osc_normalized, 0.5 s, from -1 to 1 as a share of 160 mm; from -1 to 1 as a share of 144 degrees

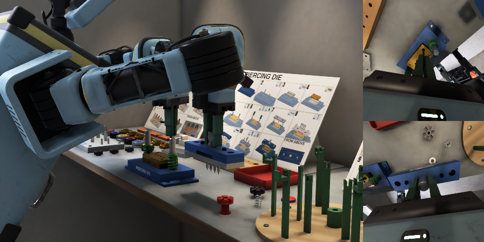R 436 -237 143, 1 0 -100, 8 -100 0, 24. L 435 -7 128, 0 0 -100, -85 -52 0, 4. Base. Camera -185 -1345 384, 43 89 -15, 90 -44 0

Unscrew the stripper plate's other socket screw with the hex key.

[0.000, 0.000, 0.000, 0.000, 0.000, 0.000, 0.99, 0.003, 0.001, -0.012, 0.001, -0.001, 0.164, 1.00, 0.000, 0.000, 0.000]
